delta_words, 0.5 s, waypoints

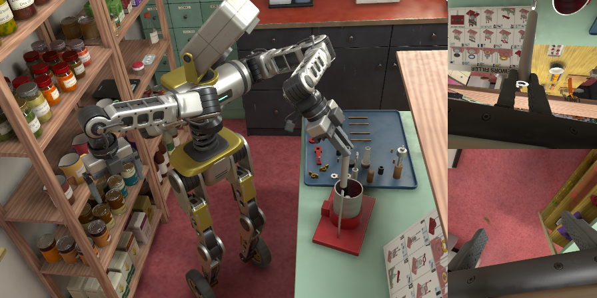R -356 760 766, 0 100 0, 80 0 60, 110. L 232 758 834, 55 79 -27, 44 0 90, 17. Base. Camera 2031, -7 65 75, 99 11 0

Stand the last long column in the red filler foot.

R right 0 L left 1 down 17 near 1 ccw 1 close 8
